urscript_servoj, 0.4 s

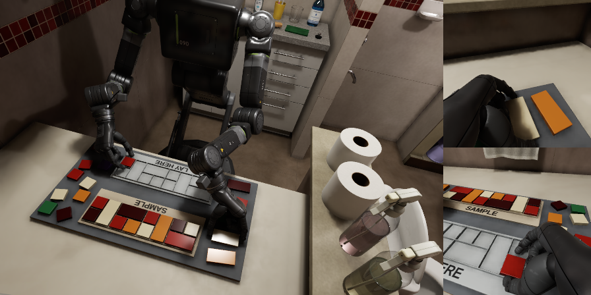R joints 20 16 -15 108 -146 72 -144, 497 -95 836, 0 58 -82, 100 -2 -1, 25, tips 15 19 124, 15 75 125, 6 44 69, -10 41 62, -22 40 56. L joints 43 8 -22 70 -26 -88 117, 653 284 825, 57 2 -82, 4 -100 0, 51, tips 16 -1 124, 15 -90 125, 6 -44 74, -10 -40 66, -21 -39 59. Torso joints 276. Base. Camera 985 270 1515, -69 -8 -72, -23 97 11
servoj([0.3410, 0.2855, -0.2556, 1.8925, -2.5415, 1.2488, -2.5145]) # right
rq_move(188) # right
set_thumb([0.015, 0.019, 0.124]) # right
set_index([0.015, 0.075, 0.125]) # right
set_middle([0.006, 0.044, 0.069]) # right
set_ring([-0.010, 0.041, 0.062]) # right
set_little([-0.022, 0.040, 0.056]) # right
servoj([0.7507, 0.1428, -0.3911, 1.2226, -0.4462, -1.5332, 2.0435]) # left
rq_move(120) # left
set_thumb([0.016, -0.001, 0.124]) # left
set_index([0.015, -0.090, 0.125]) # left
set_middle([0.006, -0.044, 0.074]) # left
set_ring([-0.010, -0.040, 0.066]) # left
set_little([-0.021, -0.039, 0.059]) # left
set_torso([0.276])
set_base([0.000, 0.000, 0.0000])

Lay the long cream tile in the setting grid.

servoj([0.3600, 0.2953, -0.2499, 1.9197, -2.5306, 1.2873, -2.4943]) # right
rq_move(186) # right
set_index([0.015, 0.074, 0.125]) # right
set_middle([0.006, 0.044, 0.074]) # right
set_ring([-0.010, 0.041, 0.065]) # right
set_little([-0.022, 0.040, 0.058]) # right
servoj([0.7375, 0.1745, -0.4177, 1.3173, -0.3938, -1.5572, 1.9878]) # left
rq_move(163) # left
set_thumb([0.015, -0.008, 0.125]) # left
set_index([0.015, -0.084, 0.125]) # left
set_middle([0.006, -0.044, 0.069]) # left
set_ring([-0.010, -0.040, 0.061]) # left
set_little([-0.020, -0.039, 0.056]) # left
